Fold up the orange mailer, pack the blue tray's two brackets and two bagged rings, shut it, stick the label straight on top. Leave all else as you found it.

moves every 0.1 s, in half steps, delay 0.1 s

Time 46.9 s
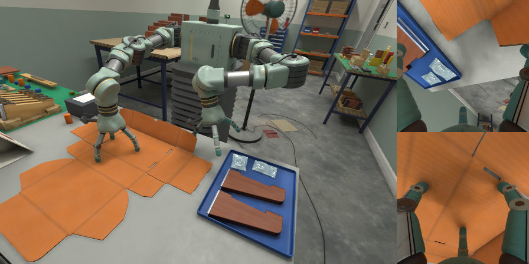C533 R436619390500600500549500587139t500422646i567539646m433539647e440545458 L531608393528595483420533550142t500604631i591448632m409448632e583540402

Ri500497501 L474510450500494497500
Rm499495500 L466498434498496499500
L455488429498498499500
L446480434
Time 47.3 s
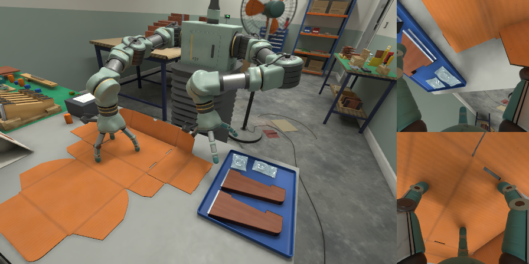C533 R436619390500600500549500587139t500422646i567539646m433539646e440545458 L527610384529594483418534547142t500605631i591448632m409448632e578540402

L433480450
Rt500504502m500495502 L422480464
L415486488
Rm500494502 L413490509
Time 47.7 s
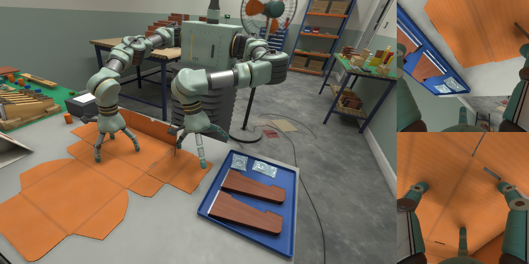C533 R436619390500600500549500587139t500423647i567539646m433539646e440544458 L515606376530594483418534547142t500604631i591448632m409448632e566538401

L421498532
Rt500504501 L430502546e443510511
Ri500496502 L449508557e460516508
L464510560
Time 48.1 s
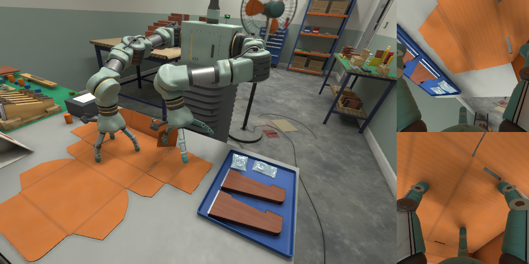C533 R436618390500600500549500587139t500423647i567539646m433539646e439544458 L502606381530594483418534546142t500604631i591448632m409448632e553538403

L479510556
L489508546
L496508536
L498504523
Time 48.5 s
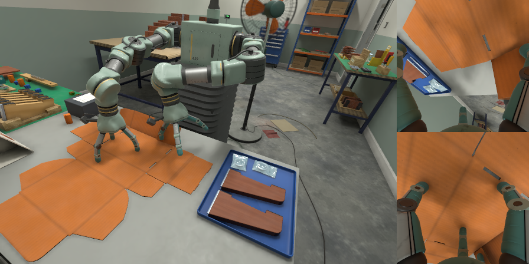C533 R436618390500600500549500587139t500423647i567539647m433539646e440544458 L498607391530594483418534546142t500604631i591448632m409448632e549540404

L500494500
Rm500493501 L503484472
Ri501496500 L509474450
L518468437
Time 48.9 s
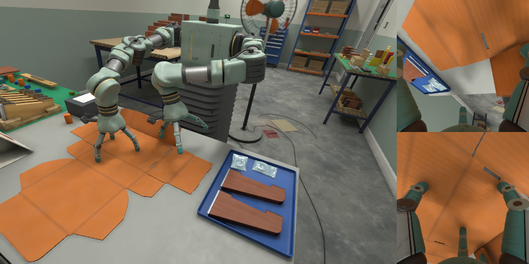C533 R436618390500600500549500587139t500422647i567539647m433539646e440544458 L499606390530594483418534546142t500604631i591448632m409448632e550539404

L530462433
Rt500505501 L540456437
Rm500493502 L545444454500500503500
Ri500496501 L543434471502500504500
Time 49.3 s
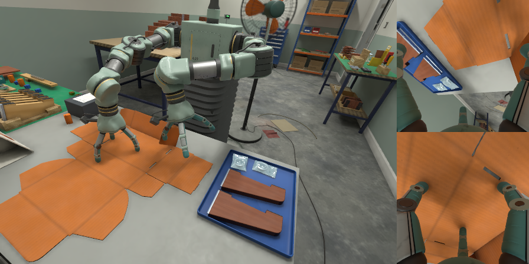C533 R436619390500600500549500587139t500422646i567539646m433539646e440544458 L505599379530594483418534546142t500604631i591448632m409448632e554534403

L533438489502500504500e544468497
L521452498503500502500
L510472503
hold
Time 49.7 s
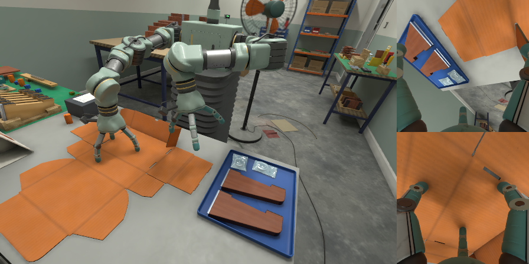C533 R436619390500600500549499587139t500422646i567539646m433539647e440545458 L511589377527595484417531547142t500604631i591448632m409448632e562528402

Rt500506502 L499496502500500500500
hold
hold
L498502496500492503500
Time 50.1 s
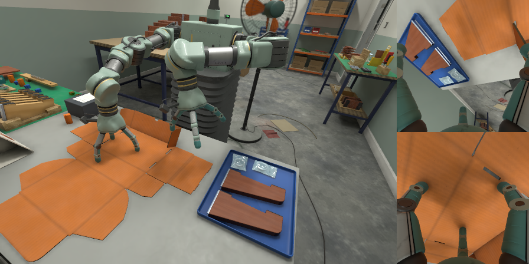C533 R436619390500600500549500587139t500422646i567539646m433539647e440544458 L511588377527595485417531547142t500604631i591448632m409448632e563527402

L501504491498480506500
L506506482498460513500
L509508477496444519500
Rt500507502i500496502 L512510469494432525500
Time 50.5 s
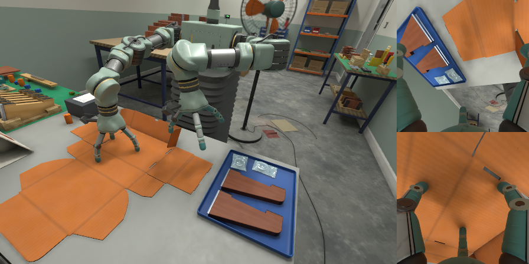C533 R436619390500600500549500587139t500422646i567539646m433539647e440544458 L512589375524596487410527533142t500604631i591448632m409448632e564528402

L515512469493426527500
L516512467493422530500
L515512469495422528500
L517514470493420524500e538550502
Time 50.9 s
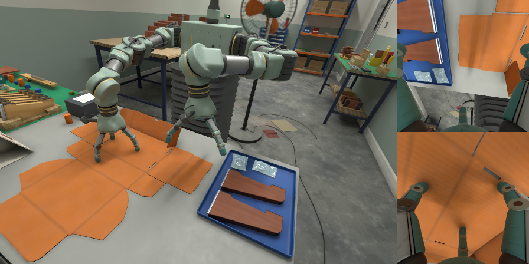C533 R436618390500600501549499587139t500422646i567539647m433539647e440544458 L514591370511599492401510488142t500604631i591448632m409448632e571534401

L518518471490420520500
Rt500507503 L524524470490420515500
L527528470490420507500
Rm500494501 L528534471490418500500e508516503
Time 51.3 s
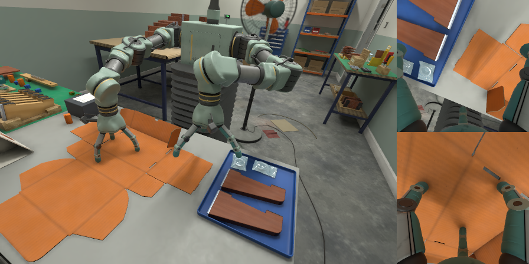C533 R436618390500600500549500587139t500422647i567539647m433539647e440545458 L518595364503599490419497442142t500604631i591448632m409448632e577543402

Rt500507502i500496500 L530538472491418496500e502500501
Rt500505501i500497500m501496501 L533540472489418495500e496502499
Rt500506501i495496502m506495502 L533540472489418495500e493502500
Rt500509501i489493503m511493503 L531540473492420494500e487506501
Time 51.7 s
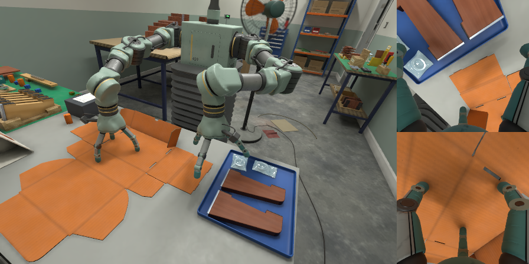C533 R436618390500600500549500587139t500423647i567539646m433539647e439544458 L524601359511599487457493410142t500604631i591448632m409448632e578544402

Rt500507502i492495503m508494503 L529536474492426494500e483502500
Rt500505501i493496502m506495502 L522526479493442495500
Rt500503501i495496502m505496502 L515518486495460497500
Ri496497502m504497502 L507510493497478498500
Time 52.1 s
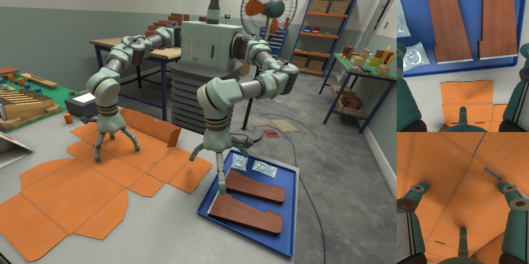C533 R435619389500600500550500587139t500423646i567540646m433540646e439544458 L530607355519598489498489401142t500604631i591448632m409448632e576545402

Rt500502501i497497502m503497502
Rt500501501
Rm502497501
Ri498498501
Rm501498501
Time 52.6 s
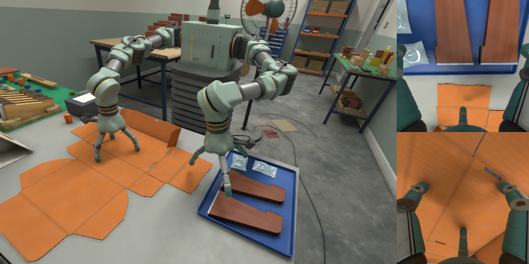C533 R436619389500600500550500587139t500423647i567540646m433540646e439544458 L531608354520597490505488401142t500604631i591448632m409448632e575546402

R503546512 B501500500
R507546515501498498500 B503500499
R512546518 B506500498
R515546520t500501500 B508499498
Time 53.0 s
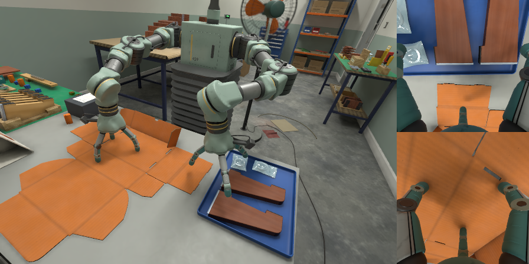C533 R436619390500600499550501587139t500423647i567540645m433540646e437544458 L530608354520597489504488401142t500604631i591448632m409448632e574546401

R518546523 B510499498
R520546527501498498500 B511499497
R523544529 B513499497
R525544530i498498502 B514499497
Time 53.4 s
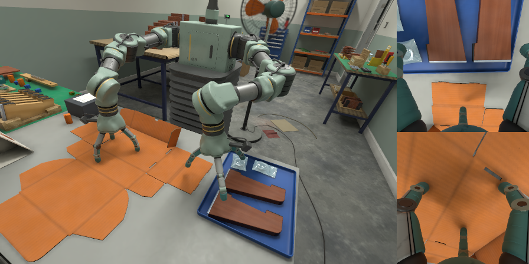C533 R435619389500600499550501587140t500424646i568540645m433541646e429541457 L526608350520597489503488401142t500604631i591448632m409448632e570546396

R527544534501498498500 B515499496
R530544534501496498500 B516499495
R530544537 B517498496
R529544535501496498500 B517498496
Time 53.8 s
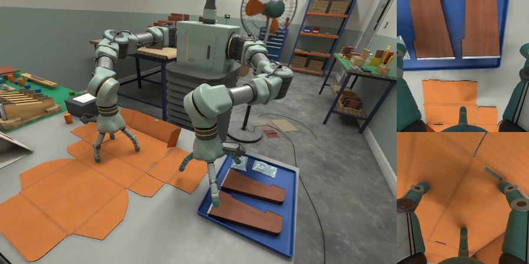C533 R435619389500600499550501587140t500424646i568541645m433541646e423539456 L522608345520597489502488401142t500604631i591448632m409448632e567546392

R529544535 B516499496
R527544534 B515499496
R526544533 B514499496
R524544532501496498500 B514499496
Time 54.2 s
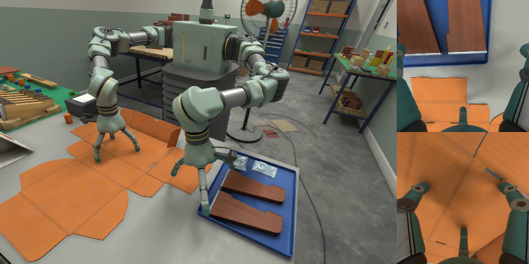C533 R435619389500600499550501587140t500424647i568541645m433542646e415537453 L516608340520597489501488401142t500604631i591448632m409448632e562546386

R522544531 B512499497
R519544526 B510499498
R515544523 B508499498
R512544521 B507500498
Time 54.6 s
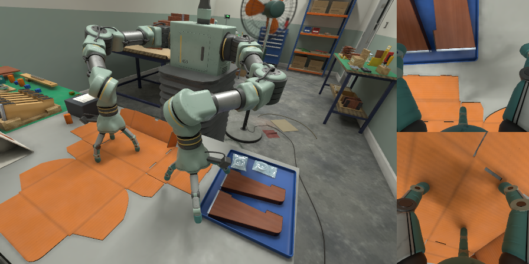C533 R435619389500600499550501587140t500424646i568541646m433541646e410536451 L511608335520597489500489401142t500604631i591448632m409448632e558546381

R509544519
B502500500
hold
hold
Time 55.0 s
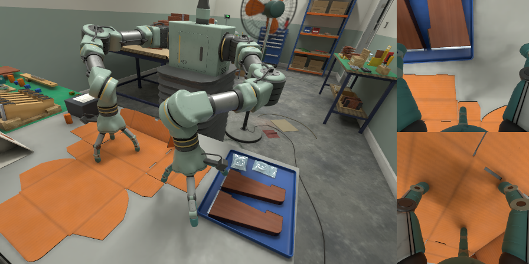C533 R435619389500600500550500587140t500423646i568540646m434541646e408536450 L510608334519597489500489401142t500604631i591448632m409448632e556546379

hold
hold
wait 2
L497520500502500501500
L496538499503502502500
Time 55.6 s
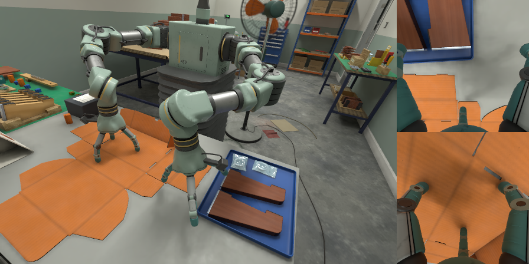C533 R435619390500600500550500587140t500423646i568540646m434541646e408536450 L510608334519597489500488401142t500604631i591448632m409448632e556546379

L496548499
L496540499
L496528499
L497520500
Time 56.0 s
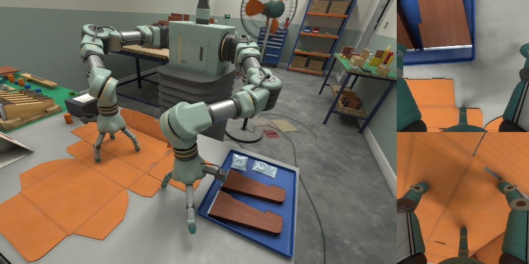C533 R435619390500600500550500587140t500423646i568540646m434541646e408536450 L509616334518598490499490401142t500604631i591448632m409448632e555550380

L493510503
L492504504
L487502508m501500500
L485502507
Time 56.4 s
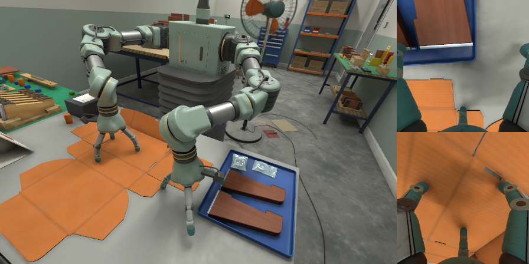C533 R435619390500600500550500587140t500423646i568540646m434540646e408536450 L508618334518598490499490401142t500604631i591448632m409448632e555552380

L484502508
L483502510500500500500m498498498
L484500508502500501500m496497497
L487496508502500504500m493496495
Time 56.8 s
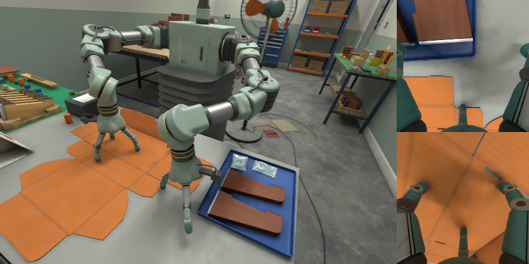C533 R436619390500600500550500587140t500423646i568539646m434540646e408536450 L507617335517598490500490400142t500604631i591448632m415451636e554552380

L488488506504500505500m491494493
L491478506m488493491
L489466505m486492489
L488460506502502501500m485491488
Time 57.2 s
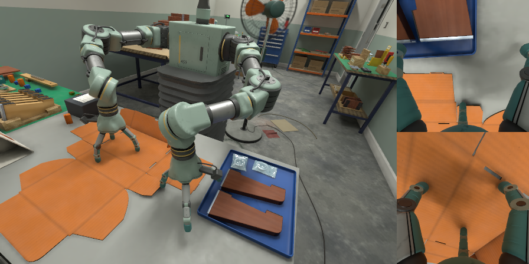C533 R436619390500600500550500587140t500423646i568540646m434541646e408536450 L506615335514599492500492400142t500604631i591448632m417452638e555551380

L480456510504500505500m484491486
L474458516504500508500m483490485
L465460522506500509500m482490484
L457464526m481490483
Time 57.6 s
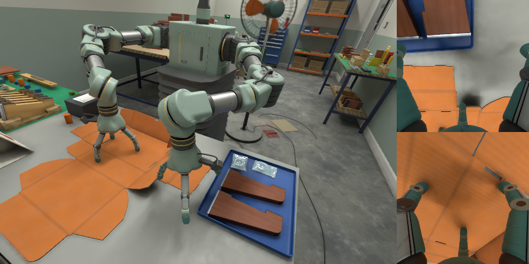C533 R436619390500600500550500587140t500423646i568539646m434540646e408536450 L504608336511599493501493400142t500604631i591448632m416451637e555547379

L446468530503502500500m481490482
L437478536497502490500m484492484
L434490537492500484500
L432496537488500479500
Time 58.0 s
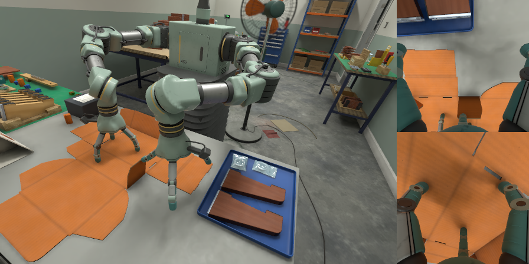C533 R436619390500600500550500587140t500423646i568540646m434540646e408536450 L495602342511599494500494400142t500604631i591448632m398441622e551544379

L430508539488500479500m499500498
L432516537487500476500m502502501
L438524535488500479500m505503504e412496520
L446530530490500480500m507504505e415498523
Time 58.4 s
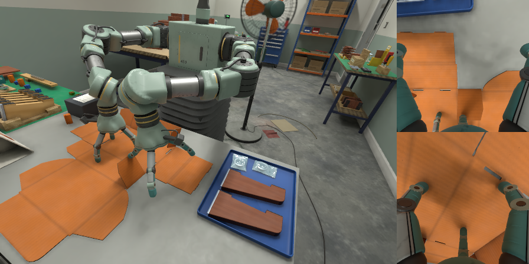C533 R436619390500600500550500587140t500423646i568540646m434540646e408536450 L483603348522597487499487401142t500605631i591448632m397441620e537542381

L462536522492498487500m509505505e433500518
L475540514494500491500m508504503
L491522509m504502499
L505496506m499499493
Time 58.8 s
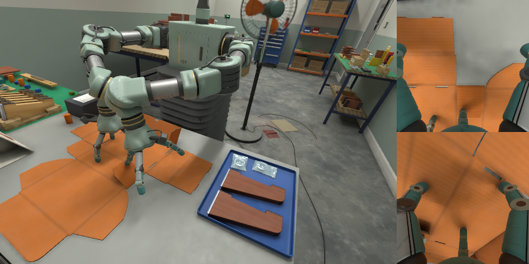C533 R436619390500600500550500587140t500423646i568540646m434540646e408536450 L477609352529594483498483401142t500605631i591448632m406446631e526542384

L524468507502500501500m495497489
L541450512503500502500m493496486
L554440524505500506500m493496485
L556438535506500509500m495497489
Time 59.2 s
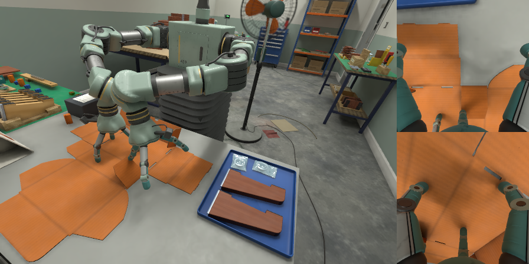C533 R436619390500600500550500587140t500423646i568540646m434540646e408536450 L481604354528595484498484401142t500605631i591448632m402444627e530539383

L546444538506498509500m503502501
L530454534505498506500m506504506
L514472522505500503500m506503505
Lm502501501
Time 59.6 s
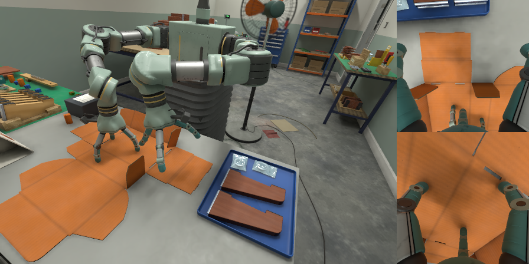C533 R436619390500600500550500587140t500423646i568539646m434540646e408536450 L489594361523596486499486401142t500605631i591448632m406446631e544533380

Lm500499498
Lm498499497
Lm498499496
hold
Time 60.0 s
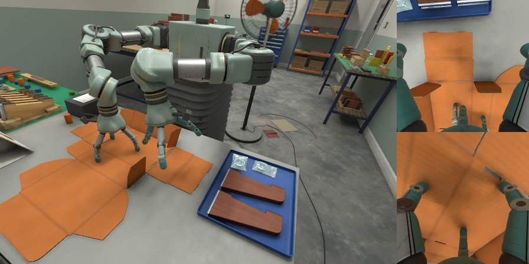C533 R436619390500600500550500587140t500423646i568540646m434540646e408536450 L489593361523597487499487401142t500605631i591448632m410448635e545532380

R500542510t500504501i495497502m503496502 L497498500t500498502i498501501m499500497
R502528511t500507502i490494503m508493503 L495494511500500503500m501500499
R502506514500496500500t500509502i488493504m511492503 L489490526503500507500t500496502i495503503m502501502
R504470522500492500500t500508502i491495503m509494503 L480482552508500513500t500488507i484509510m514508510
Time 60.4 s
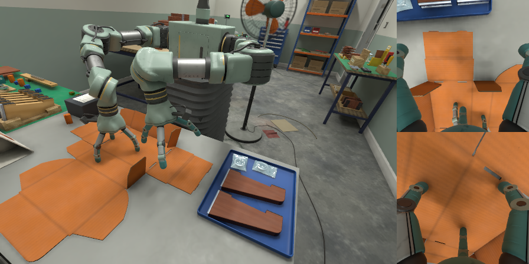C533 R436619390500600500550500587140t500422646i568539646m433539646e408536450 L489593362522597488499488401142t500603632i588449634m410448633e545532380

R504430532500488500500t500501502i498499502m502499502 L468474576510500517500t500496504i495503504m506504505
R504400550499488502500t500489498i510506498m489507498 L454472592512500521500i498501503m506503504
R499398570499490504500t500493498i507504498m492505498 L440480595512500521500t500497503i500500501m505503503
R486420591503502507500t500489495i510506495m489506495 L430500588512500518500i497502503m505503504
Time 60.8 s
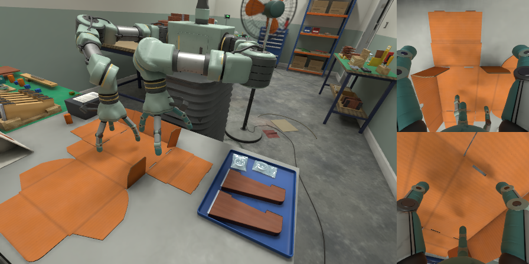C533 R436605397499600500543500590142t500419646i569540647m431540647e402524456 L481589377510599494500494400142t500597638i581453639m419453640e545534379

R473444603503516510500t500498500i503502499m497501499 L425518574510500517500t500491506i492505506m507504506e447554509
R461462613503528512500t500491496i508505496m492504496 L432544557508500513500t500489507i495503503m503502503e450566511
R457472619505536513500t500502502i499499502m502499502 L447564543506500509500t500490506i493504505m507504504e462570512
R456476621505540513500t500495497i505503497m495503497 L469586527504500505500t500491503i491505503m507504503
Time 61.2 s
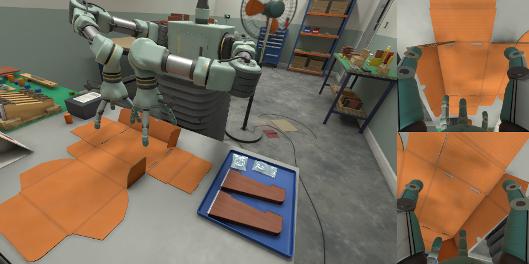C533 R431597414493600502552502585142t500413643i575543644m425543644e395516464 L469594387502600499500499400142t500586645i575457644m424456644e539541381

R456478623506540516500t500500499i501500499m499501499 L484594516t500492501i490505502
R456476621506540516500t500491494i507504494m492505494 L495580507t500494500i496502501
R454476622506540516500t500499500i501501499m499501499 L499556504t500496500i497501500m505503500
R454476622506540516500t500492495i507504494m493504494 L502528501i499501500
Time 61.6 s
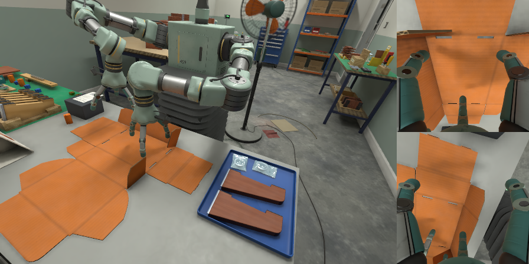C533 R422594436485599507572506570142t500408641i579545641m421546641e387511478 L466609390501600501500501400139t500576647i567461647m431460647e535553383

R456480621506540516500t500499499i502501499m499501499 Lm503502500
R460492611503534517500t500493494i507504494m493504494 Lt500493502i490506503m509505503
R465510598502526518500t500498498i502501498m498501498 Lt500501500i499500500m501500500
R475540576501512523500t500493495i507504495m493504495 Lt500502499i502499499m499499499
